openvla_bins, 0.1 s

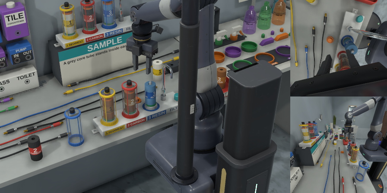R -11 -105 1831, 0 84 54, 86 28 -43, 44. Base. Camera 1949, -2 -82 -58

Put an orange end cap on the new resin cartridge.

123 136 141 128 98 106 96 128 128 128
